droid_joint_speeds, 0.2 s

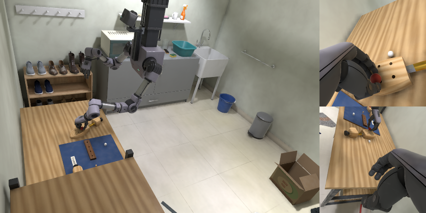R joints 10 38 132 69 -95 -21, 420 -270 222, 0 0 -100, 50 86 0, 46, tips 15 16 124, 23 78 125, 5 78 125, -11 41 66, -27 38 60. L joints 26 8 83 33 -82 -43, 591 250 68, 0 0 -100, -71 70 0, 17, tips 15 -31 124, 22 -64 125, 5 -62 125, -12 -43 56, -28 -40 51. Torso joints 507. Base. Camera 877 1581 1200, -49 -69 -54, -86 47 18

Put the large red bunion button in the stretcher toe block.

[0.00, 0.00, 0.00, 0.00, 0.00, 0.00, 0.52, 0.000, 0.000, 0.000, 0.000, 0.000, 0.000, 0.000, 0.000, 0.000, 0.000, 0.000, 0.000, 0.000, 0.000, 0.000, 0.00, 0.00, -0.06, 0.00, 0.05, -0.03, 0.98, 0.000, 0.000, 0.000, 0.000, 0.000, 0.000, 0.000, 0.000, 0.000, 0.000, 0.000, 0.000, 0.000, 0.000, 0.000, 0.000, 0.000, 0.000, 0.00]
